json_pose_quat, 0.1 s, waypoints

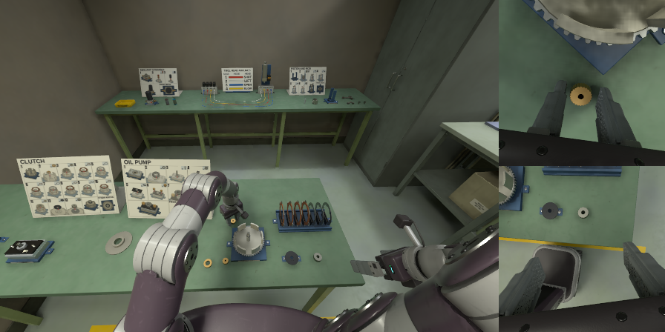R 250 -325 1134, 39 18 -90, 32 -95 -5, 94. L 527 101 874, -1 0 -100, -59 81 1, 37. Base. Camera 27 2 1665, 75 3 -66, 3 -100 0
{"right": {"position": [0.250, -0.325, 1.134], "rotation": [0.061, -0.963, -0.151, -0.214], "gripper": 0.094}, "left": {"position": [0.527, 0.101, 0.874], "rotation": [0.003, 0.310, -0.951, -0.002], "gripper": 0.037}, "base": [0.000, 0.000, 0.000]}

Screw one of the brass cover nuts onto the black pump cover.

{"right": {"position": [0.249, -0.324, 1.134], "rotation": [0.061, -0.963, -0.151, -0.215]}, "left": {"position": [0.528, 0.100, 0.873], "rotation": [0.004, 0.305, -0.952, -0.001]}, "base": [0.000, -0.001, 0.000]}
